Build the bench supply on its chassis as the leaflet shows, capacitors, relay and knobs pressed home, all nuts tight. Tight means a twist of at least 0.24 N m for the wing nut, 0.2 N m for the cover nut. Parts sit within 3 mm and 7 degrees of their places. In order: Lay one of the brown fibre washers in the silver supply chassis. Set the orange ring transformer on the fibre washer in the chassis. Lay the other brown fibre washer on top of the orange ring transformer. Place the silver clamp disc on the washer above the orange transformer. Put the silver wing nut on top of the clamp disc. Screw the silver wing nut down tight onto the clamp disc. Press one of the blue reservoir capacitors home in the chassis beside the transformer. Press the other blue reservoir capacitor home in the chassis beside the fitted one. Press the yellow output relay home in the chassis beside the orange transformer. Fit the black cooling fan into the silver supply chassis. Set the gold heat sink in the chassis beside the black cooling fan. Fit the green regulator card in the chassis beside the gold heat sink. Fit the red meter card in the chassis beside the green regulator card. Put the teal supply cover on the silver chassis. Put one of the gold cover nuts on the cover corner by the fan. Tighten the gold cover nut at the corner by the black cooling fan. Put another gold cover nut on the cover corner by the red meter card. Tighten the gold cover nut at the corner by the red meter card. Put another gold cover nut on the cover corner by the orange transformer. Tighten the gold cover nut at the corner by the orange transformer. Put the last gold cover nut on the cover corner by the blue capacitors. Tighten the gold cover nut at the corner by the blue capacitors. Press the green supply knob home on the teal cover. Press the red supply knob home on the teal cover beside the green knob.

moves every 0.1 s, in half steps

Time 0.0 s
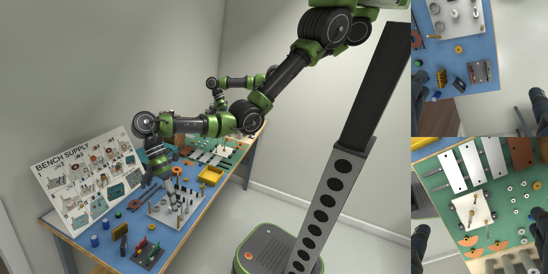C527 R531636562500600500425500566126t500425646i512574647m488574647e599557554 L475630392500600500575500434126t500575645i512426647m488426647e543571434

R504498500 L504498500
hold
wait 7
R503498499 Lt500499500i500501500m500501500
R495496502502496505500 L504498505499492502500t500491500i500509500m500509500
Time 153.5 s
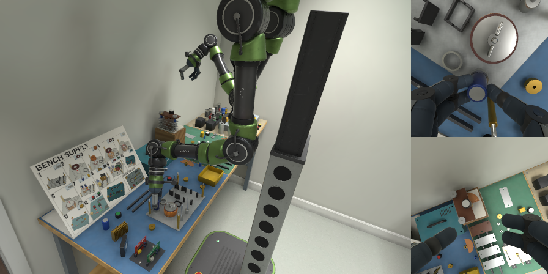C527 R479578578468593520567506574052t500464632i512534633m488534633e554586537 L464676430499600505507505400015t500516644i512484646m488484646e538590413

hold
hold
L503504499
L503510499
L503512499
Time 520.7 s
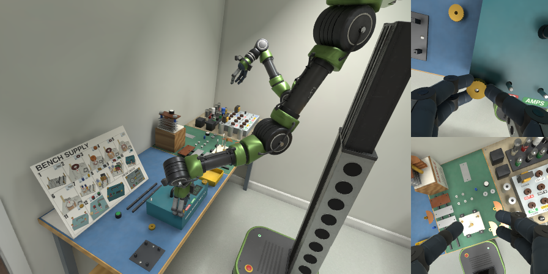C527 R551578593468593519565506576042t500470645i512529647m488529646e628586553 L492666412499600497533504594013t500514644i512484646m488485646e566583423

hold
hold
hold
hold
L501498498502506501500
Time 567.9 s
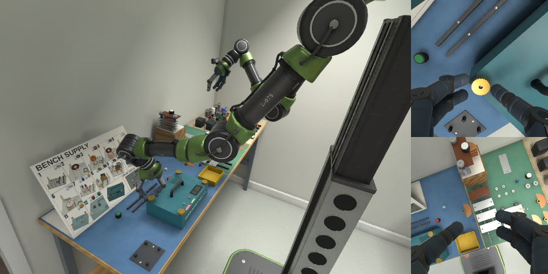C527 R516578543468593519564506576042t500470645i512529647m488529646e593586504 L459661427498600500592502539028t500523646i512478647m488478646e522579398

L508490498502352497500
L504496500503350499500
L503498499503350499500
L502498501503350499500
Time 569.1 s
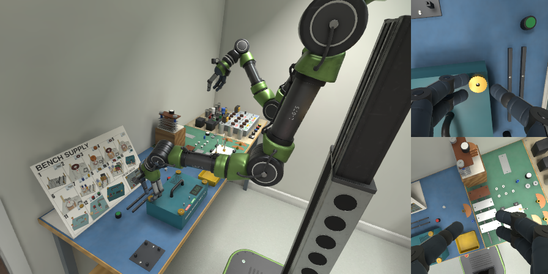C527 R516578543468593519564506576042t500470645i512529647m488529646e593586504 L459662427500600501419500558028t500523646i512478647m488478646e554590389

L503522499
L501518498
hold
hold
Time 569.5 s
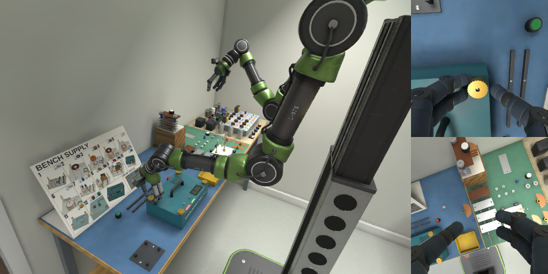C527 R516578543468593519564506576042t500470645i512529647m488529646e593586504 L459665427500600500417500556028t500523646i512478647m488478646e554590389

hold
L503498499
hold
Lt500497500i500503500m500502500
Lt500495500i500506500m500505500
Lt500495500
Lt500495500i500506500m500505500
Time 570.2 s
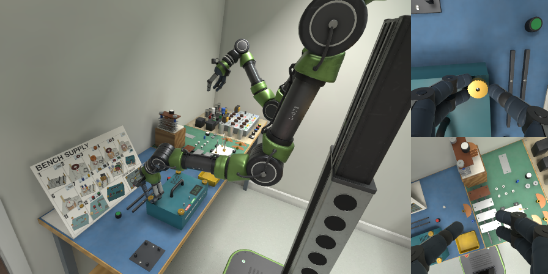C527 R516578543468593519564506576042t500470645i512529647m488529646e593586504 L459665427500600500417500556020t500519646i512483647m488481647e554590389

Lt500495500i500506500m500501500
Lt500497499i500503499m500503499
Lt500493497i500506497m500506498
hold
Lt500491497i500507497m500507498
Lt500492497
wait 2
L501498498500502500500
L502498501500520500500
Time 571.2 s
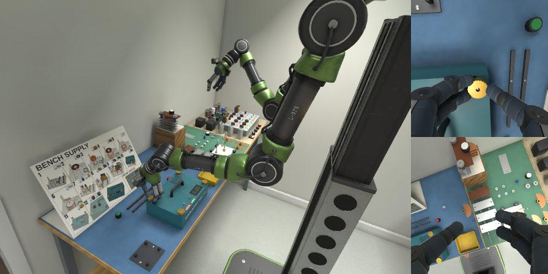C527 R516578543468593519564506576042t500470645i512529647m488529646e593586504 L459665427500600500417500556016t500517645i512484647m488483647e554590389

L502498501500544500500
L502498501500576500500
L501498503500604500500
L502498504502626501500
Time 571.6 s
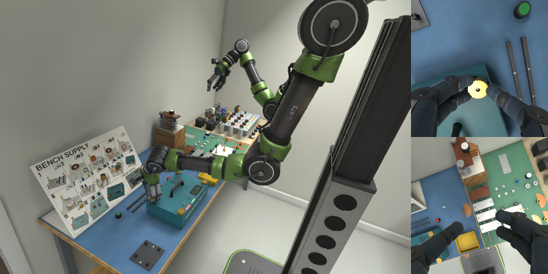C527 R516578543468593519564506576042t500470645i512529647m488529646e593586504 L459665427500600499441501580016t500517645i512484647m488483646e551589389

L502498504503640499500
L505498503503646499500
L505498503503650499500
L506498501503650499500t500491497i500508497m500508497
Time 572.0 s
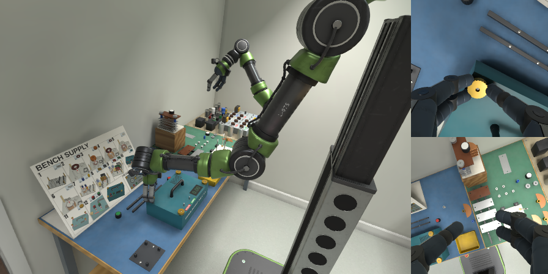C527 R516578543468593519564506576042t500470645i512529647m488529646e593586504 L460665427500600499515501599016t500517645i512484647m488483647e539586391

L507498499503652499500i500510497m500509497
L505498498501650498500t500490496
L505498498501650498500
L505498498499650497500
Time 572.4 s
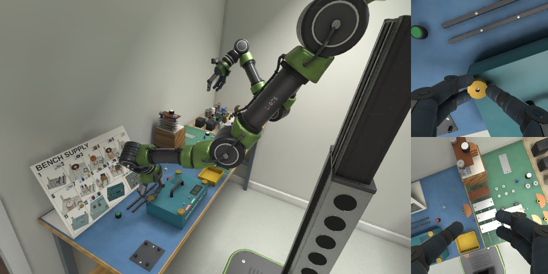C527 R516578543468593519564506576042t500470645i512529647m488529646e593586504 L460665427499600500583500556016t500516645i512484647m488483646e525580396

L506498497498652499500
L505498496498652499500
L505498496498652499500
L503498495498650499500
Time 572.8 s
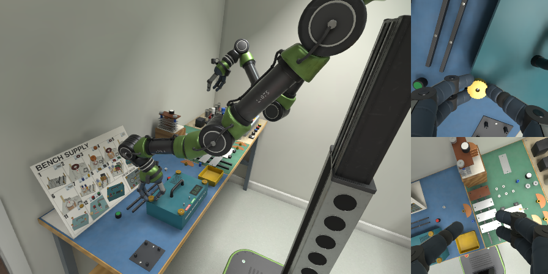C527 R516578543468593519564506576042t500470645i512529647m488529646e593586503 L460665426500600501599500486016t500516645i512484647m488483646e518575402

L503498495497652501500
L503498495497652501500
L500498496497652501500
L500498496496652502500
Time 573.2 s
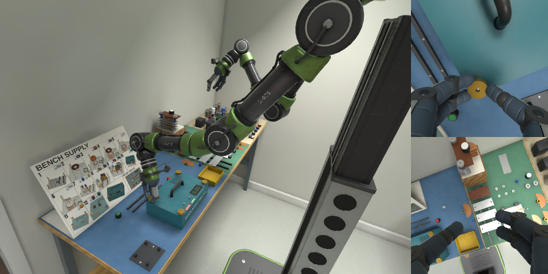C527 R516578543468593519564506576042t500470645i512529647m488529646e593586504 L460665426501600501548501412016t500516645i512485647m488483646e524578405

L499498497496652502500
L499498497498652503500
L498498496498652503500
L497498498498654503500
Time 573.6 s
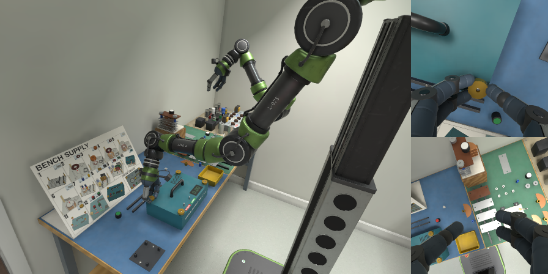C527 R516578543468593519564506576042t500470645i512529647m488529646e593586504 L460665426501600501478501402016t500517645i512485647m488483646e537584401

L498498499500654504500
L497498501500652504500
L499498502502648505500
L499500502502634505500
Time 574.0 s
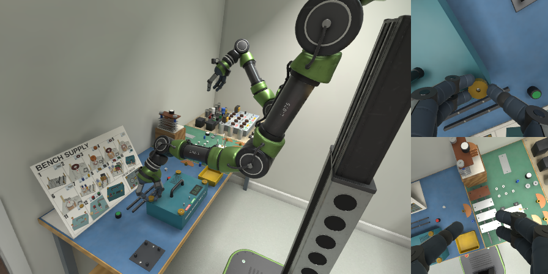C527 R516578543468593519564506576042t500470645i512529647m488529646e593586504 L459665426503600500408502460016t500517645i512485647m488484646e549589394

L500500500502614505500
L500500500502582505500
L500500500502548505500
hold
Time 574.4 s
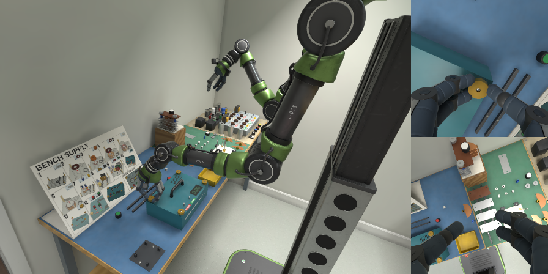C527 R516578543468593519564506576042t500470645i512529647m488529646e593586504 L459665426502600500400502509016t500517645i512485647m488484646e553590390

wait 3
Lt500492498i500506498m500506498
Lt500497499i500502499m500502499
Lt500501500i500499500m500499500
Lt500502500i500498500m500498500
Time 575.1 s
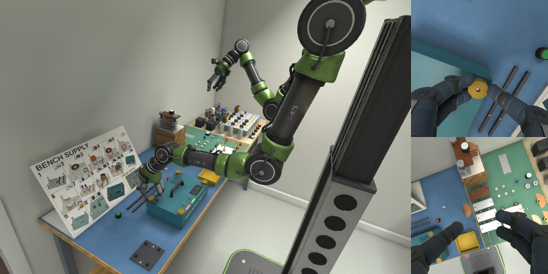C527 R516578543468593519564506576042t500470645i512529647m488529646e593586504 L459665426500600500401500515018t500518645i512484647m488482646e554590390

Lt500503500i500497500m500497500
Lt500504500i500497500m500497500
Lt500503500i500497500m500497500
Lt500501500i500496500
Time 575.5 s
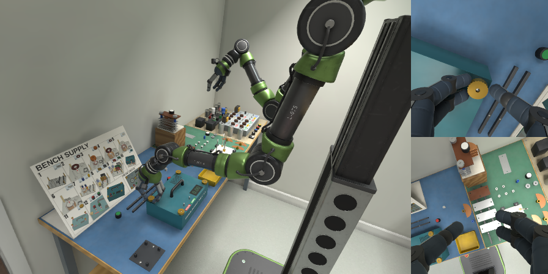C527 R516578543468593519564506576042t500470645i512529647m488529646e593586504 L459665426500600500401500515025t500522645i512481647m488479646e554590390

L503496499t500501500
L503488499
L503480499500496500500
L503474499500478500500
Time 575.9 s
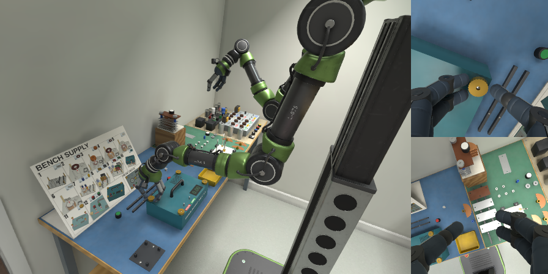C527 R516578543468593519564506576042t500470645i512529647m488529646e593586504 L459664427500600500401500514028t500523645i512478647m488478646e554590390

L503474499500452500500
L503482499500416500500
L501488498500386500500
L499494497500366500500
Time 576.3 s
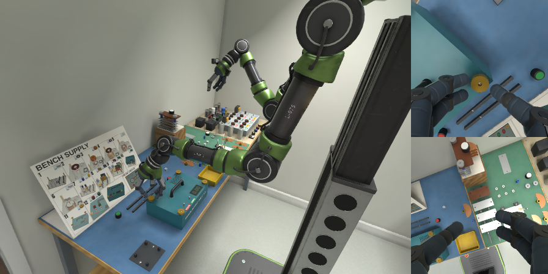C527 R516578543468593519564506576042t500470645i512529647m488529646e593586504 L460661426501600501405501468028t500523645i512478647m488478646e552589392

L499496497499356502500
L499496497497352501500
L501496498497350501500
L503498499498350499500
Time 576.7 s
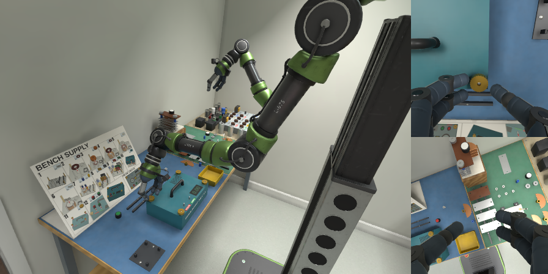C527 R516578543468593519564506576042t500470645i512529647m488529646e593586504 L460661426500600501458501409028t500523645i512478647m488478646e542586399

L504498498498350499500
L504498498498350499500
L501500498498350499500
L496510500501352498500
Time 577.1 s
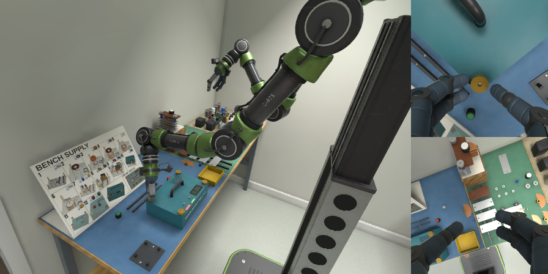C527 R516578543468593519564506576042t500470645i512529647m488529646e593586504 L460661427499600501529501404028t500523645i512478647m488478646e529581404

L490518501503352499500
L492516502502350501500
L496508502500346500500
L506492501501346498500
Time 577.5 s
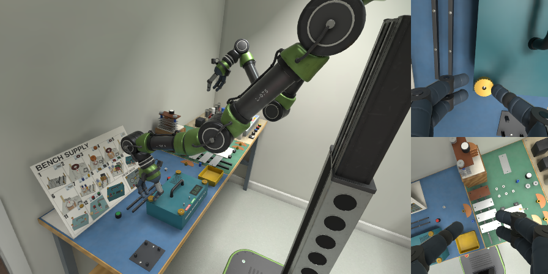C527 R516578543468593519564506576042t500470645i512529647m488529646e593586503 L458664427498600500594502467029t500524645i512478647m488478646e518575404

L513482498502348497500
L513480498502350497500
L512484495502352497500
L508490498502352497500
